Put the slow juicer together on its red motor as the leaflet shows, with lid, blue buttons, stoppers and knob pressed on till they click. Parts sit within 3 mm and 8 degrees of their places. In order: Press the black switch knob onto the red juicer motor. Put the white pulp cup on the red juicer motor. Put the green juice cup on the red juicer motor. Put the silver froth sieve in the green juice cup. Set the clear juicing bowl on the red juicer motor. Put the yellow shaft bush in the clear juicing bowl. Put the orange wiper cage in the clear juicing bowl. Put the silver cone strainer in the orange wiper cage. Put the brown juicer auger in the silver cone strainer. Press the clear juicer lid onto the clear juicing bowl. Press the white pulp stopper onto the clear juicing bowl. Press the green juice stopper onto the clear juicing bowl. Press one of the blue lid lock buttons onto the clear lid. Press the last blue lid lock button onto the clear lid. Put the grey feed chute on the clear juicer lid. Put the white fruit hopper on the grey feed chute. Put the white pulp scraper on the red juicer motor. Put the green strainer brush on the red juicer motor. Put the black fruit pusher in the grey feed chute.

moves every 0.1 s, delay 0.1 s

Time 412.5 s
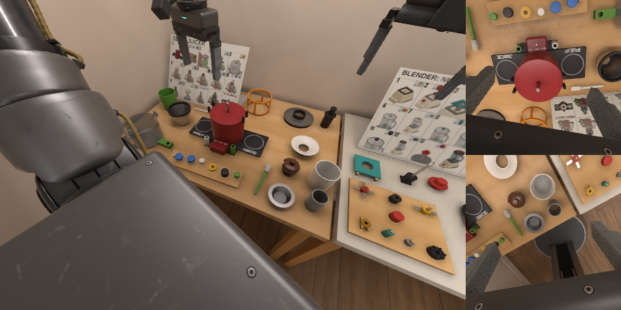C552 R573540319500600500573500431110e561476244 L479554362500600500427500568110e424478328 E543552

hold
R500498500 L500498500
R500492500e500493500 L500492500e500493500
R500485500e500484500 L500485500e500484500
R500478499e500478500 L500478499e500478500
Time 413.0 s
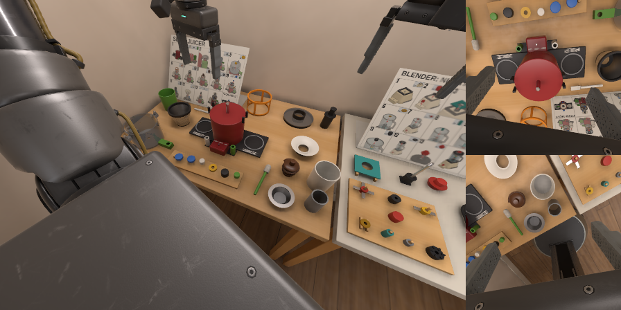C552 R573539319500600500573500431110e561476244 L479554362500600500427500568110e424478328 E543552

R500473499e499477500 L500473499e501476498
R500473499e499477500 L500472499e501476498
R500475500e499477500 L500475500e501476499
R500478500e500478500 L500478500e500478500
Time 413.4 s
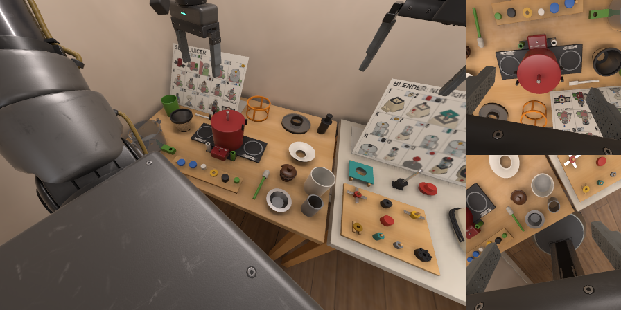C552 R573538319500600500573500431110e561476244 L479553362500600500427500568110e425478327 E543552

R500479500e500478500 L500479500e500479500
R500479500e500478500 L500478500e500478500
R500478500e500478500 L500478500e500478500
R500478499e500478500 L500478499e500478500
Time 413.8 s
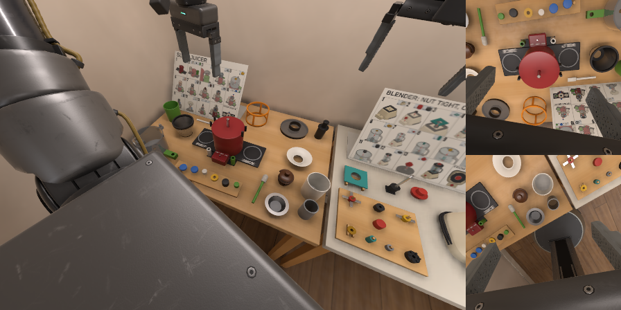C552 R573538319500600500573500431110e561476244 L479553362500600500427500568110e425478327 E543552

R500478499e500478500 L500478499e500478500
R500481500e501478500 L500481500e499480502
R501487500e502481501 L501487500e499484504
hold
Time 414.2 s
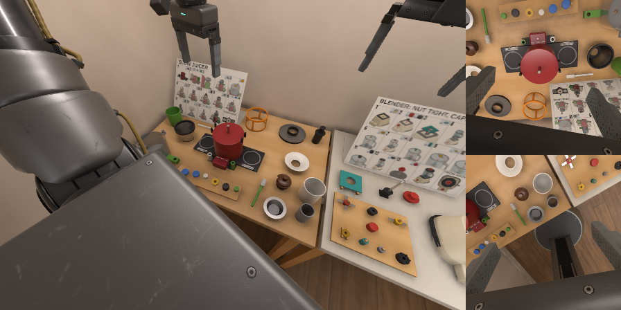C552 R573539319500600500573500431110e561476244 L479554362500600500427500568110e424478328 E543552

hold
L500500500
hold
hold
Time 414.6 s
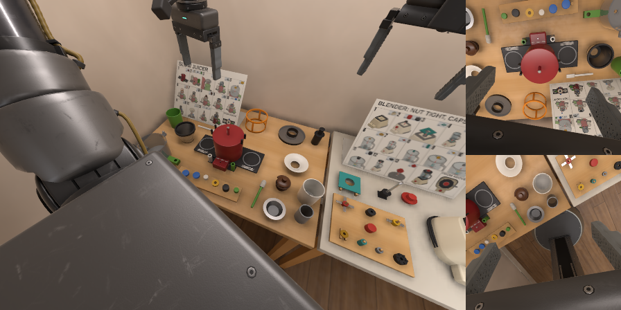C552 R573540318500600500573500431110e561476244 L479554362500600500427500568110e424478328 E543552

hold
L500500500
R500500500 L498500501
L494500502500499499500
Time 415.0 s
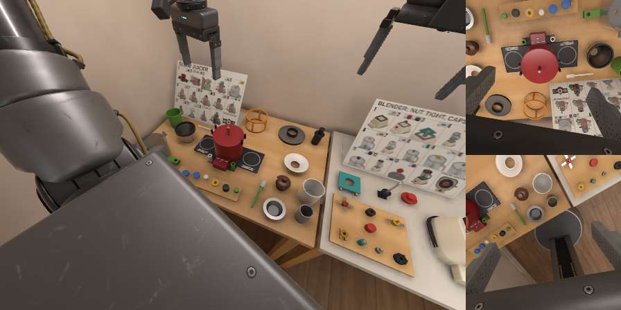C552 R573540319500600500573500431110e561476244 L479554362500600500427500568110e424479328 E543552

L490500502500497498500
L486501502500496497500e484505496
L482502503500496497500e480506494
L479503504500496496500e477508494
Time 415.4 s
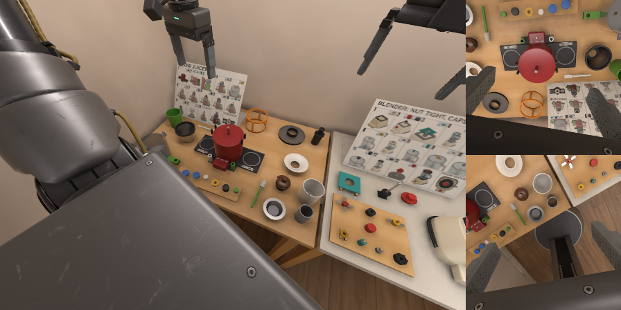C552 R573540318500600500573500431110e561476244 L473555364504600500424503565110e418481327 E543552

L478505504500495495500e474512495
L476508503499494495500e471515495
L475511502499494494500e469518495
L474514501498495493500e467522494
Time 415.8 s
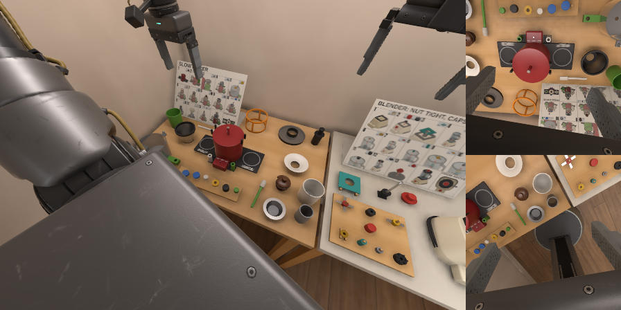C552 R573540318500600500573500431110e561476244 L464558365511599500420509559110e406487325 E543552

L475517500497495493500e466526495
L478521498497496492500e468530497
L482525497496496492500e468534498
L486529495496498491500e470538500
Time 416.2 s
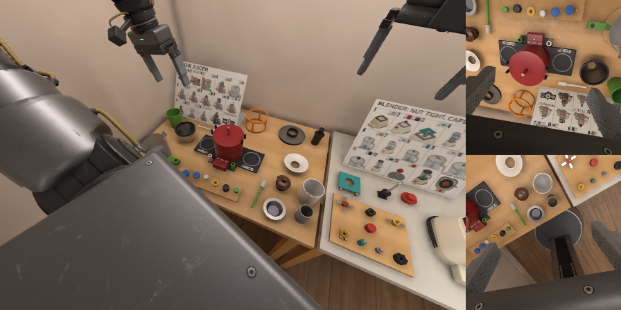C552 R573540319500600500573500431110e561476244 L454567365523597496418522553110e392499324 E543552

L491531494495499491500e473541503
L498533492495501491500e477544506
R500500500 L505534490495502491500e483546509
L512535488494504491500e488547512
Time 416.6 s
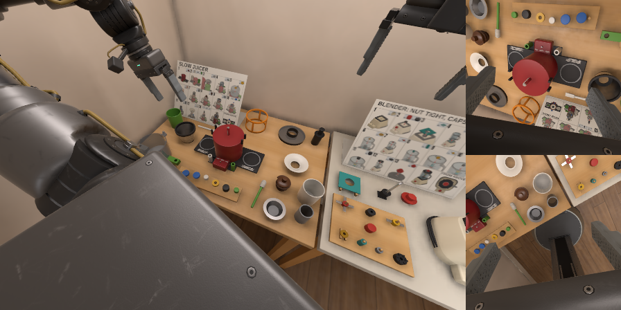C552 R573540319500600500573500431110e562476244 L453580361536593489422536551110e382518326 E543552

L519534488494506492500e493547517
L525532486495509492500e500544520
L530529485496511492500e505542522
L534526484497512493500e511541525
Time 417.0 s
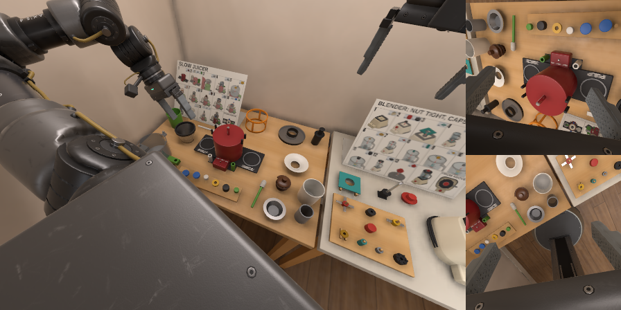C552 R573540319500600500573500431110e561476244 L462594356545586477434549557110e381536333 E543552

L537523483498513495500e518536529
L538519481499515496500e523529530
L538515481501516496500
L536512481502517497500e530519528
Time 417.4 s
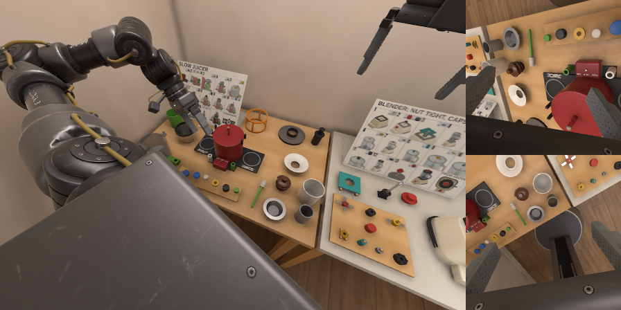C552 R573540319500600500573500431110e561476244 L478602348545583467450554568110e390549345 E543552

Re501498500 L534509482504517499500e534510529
L531506484505517500500e535501527
L529504485507518501500e537493527
L525502487508518502500e538487524
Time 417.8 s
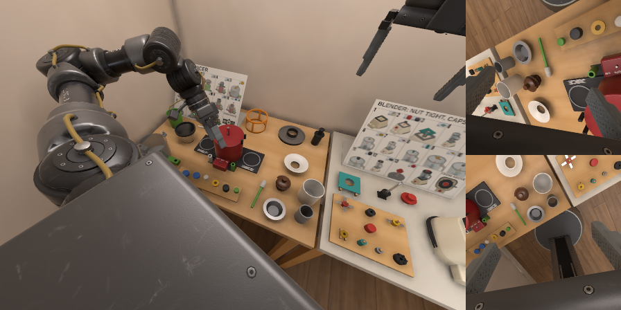C552 R573540319500600500573500431110e561476244 L491605342536585462469549581110e405551356 E543552

L519501490509516503500e535483519
L514499493510515504500e534479516
L510498496511514505500e534474513
L506497499511512505500e529473509
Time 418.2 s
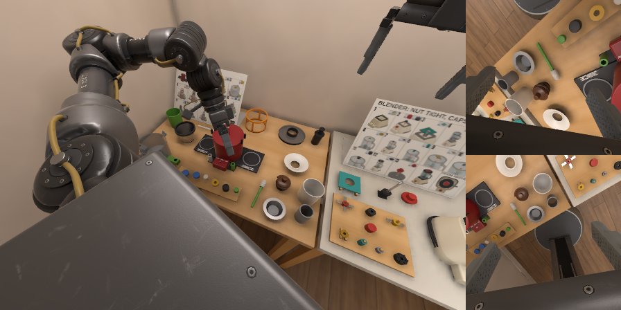C552 R573540319500600500573500431110e561476244 L497605339524592468486536592110e419542363 E543552

L504496502511511505500e526472506
L501495504511510506500e525470503
L499495506511509506500e523470501
L497494507511508506500e520470499
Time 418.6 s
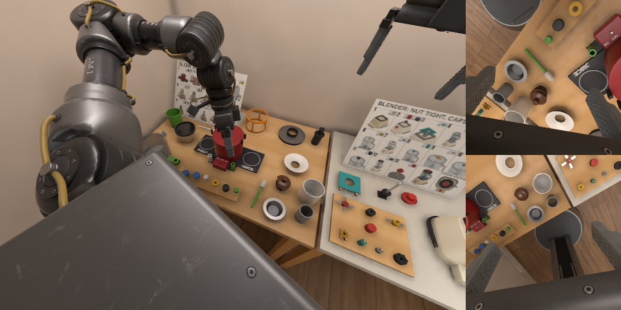C552 R573540319500600500573500431110e561476244 L498604340512597480498520598110e429530365 E543552

L496493508510506505500e516471496
L496493509509505505500e514475496
L495493509508504505500e512478495
L495494508507504504500e510480495
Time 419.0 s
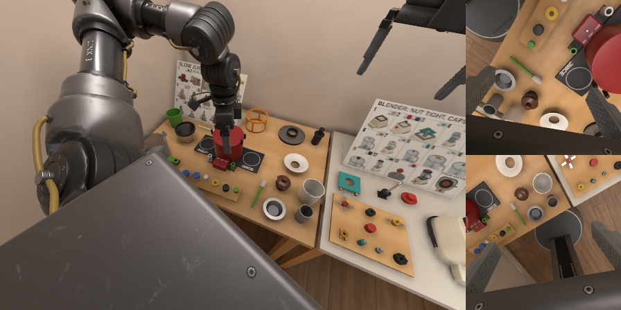C552 R573540319500600500573500431110e561476244 L496601344504600492505508600110e435520363 E543552

L496495506506503503500e507483495
L497495505505502502500e506487496
L497496504503501502500e504492497
L498497503502501501500e503494497
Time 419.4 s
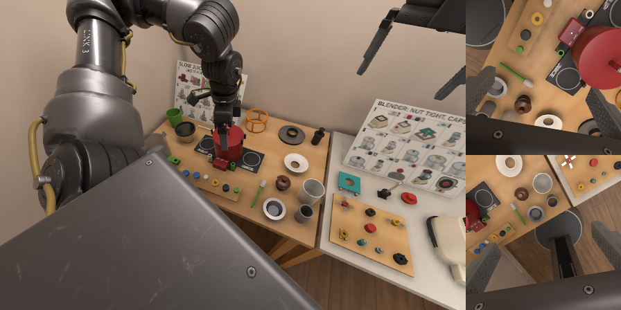C552 R573540319500600500573500431110e561476244 L494599346501600499508501600110e437514362 E543552

Le501497498
hold
hold
L500515495500500499460
